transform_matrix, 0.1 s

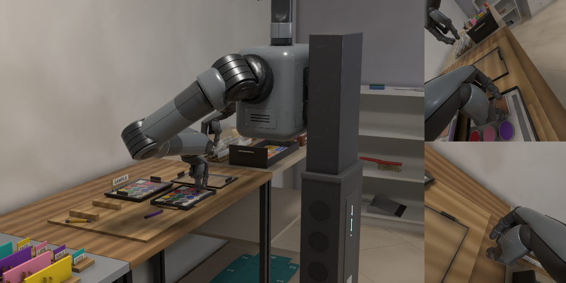R 509 -385 132, 1 -1 -100, 100 -9 1, 16, tips 17 30 124, 25 63 124, 6 63 124, -13 40 67. L 400 -124 37, -1 -1 -100, -25 97 0, 10, tips 15 -25 124, 25 -58 124, 6 -44 64, -13 -42 56. Base. Camera -608 1496 611, 50 -84 -21, -86 -51 -1
right matrix: 0.093 0.996 0.011 0.509 0.996 -0.093 -0.007 -0.385 -0.006 0.011 -1.000 0.132; gripper: 0.016; thumb: 0.017 0.030 0.124; index: 0.025 0.063 0.124; middle: 0.006 0.063 0.124; ring: -0.013 0.040 0.067
left matrix: -0.967 -0.253 -0.009 0.400 -0.253 0.967 -0.006 -0.124 0.010 -0.004 -1.000 0.037; gripper: 0.010; thumb: 0.015 -0.025 0.124; index: 0.025 -0.058 0.124; middle: 0.006 -0.044 0.064; ring: -0.013 -0.042 0.056
base: 0.000 0.000 0.000

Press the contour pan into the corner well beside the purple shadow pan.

right matrix: 0.093 0.996 0.008 0.511 0.996 -0.093 -0.005 -0.386 -0.005 0.008 -1.000 0.131; thumb: 0.017 0.031 0.124; ring: -0.013 0.040 0.066
left matrix: -0.967 -0.255 -0.017 0.399 -0.255 0.967 -0.002 -0.122 0.017 0.003 -1.000 0.036; gripper: 0.000; thumb: 0.017 -0.040 0.121; index: 0.024 -0.048 0.122; middle: 0.006 -0.044 0.063
